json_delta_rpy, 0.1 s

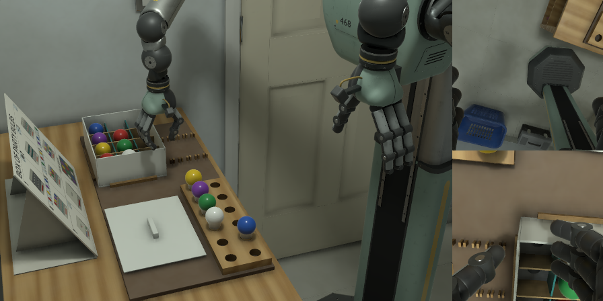R 442 -401 139, 0 1 -100, 100 -9 0, 46, tips 0 -32 145, 23 31 147, 0 31 146, -23 31 147. L 396 295 447, 0 0 -100, 0 -100 0, 126, tips 0 76 145, 23 -74 147, 0 -74 147, -23 -74 147. Base. Camera 1145 987 1014, -47 -72 -51, -84 55 0

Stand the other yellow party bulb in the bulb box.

{"right": {"position": {"x": -5.2, "y": 22.7, "z": -0.5}, "rotation": {"roll": -0.1, "pitch": 0.0, "yaw": 0.5}, "grip": 0.37}}
